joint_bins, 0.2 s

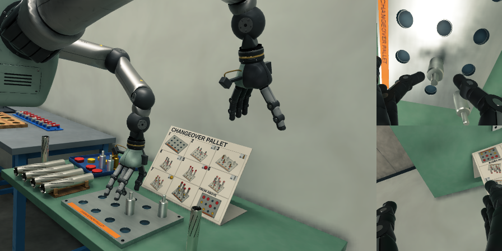R joints 144 64 -133 105 -74 10 37, 562 -426 425, 35 0 -94, 1 100 0, 126, tips 0 -75 145, 23 74 147, 0 74 147, -23 74 147. L joints 85 0 -113 94 -68 -6 27, 405 -52 101, -2 1 -100, 92 39 -1, 42, tips 0 30 144, 23 -87 140, 0 -29 146, -23 -87 141. Torso joints 874. Base. Camera -30 -970 524, 56 81 -18, 83 -55 12

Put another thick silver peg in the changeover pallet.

128 128 128 128 128 128 128 255 128 128 128 128 128 128 128 128 128 128 128 128 141 147 132 150 124 133 115 91 128 128 128 128 123 124 128 128 128 128 123 124 128 128 128 128
